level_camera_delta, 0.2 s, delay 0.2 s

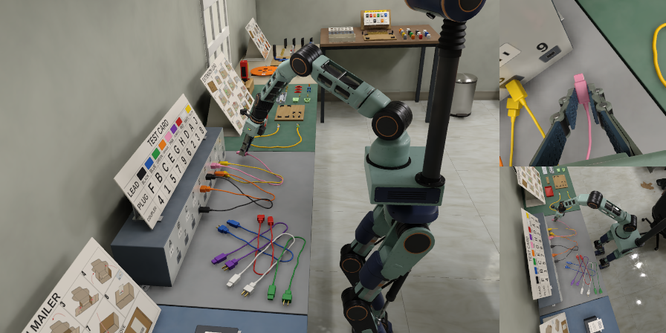R -85 909 1798, -36 91 21, 49 -1 87, 20. Base. Camera 968, -3 48 87, 100 7 0

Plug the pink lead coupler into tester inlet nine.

R462500500499460502480 B500500500
